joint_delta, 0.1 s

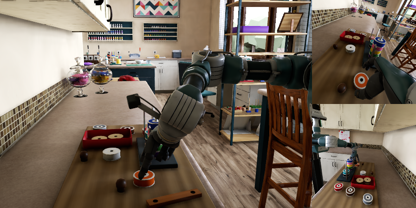R joints 93 -9 -102 79 -112 113 -5, 538 126 59, 40 5 -91, 12 -99 0, 69, tips 15 5 124, 24 89 125, 7 89 125, -10 40 66, -21 39 60. Torso joints 686. Base. Camera 373 745 366, 21 -95 -22, -98 -21 0

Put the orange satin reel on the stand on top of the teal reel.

R468500499494470498502499t500500500i500499500m500500500r500500500l500500500 T499
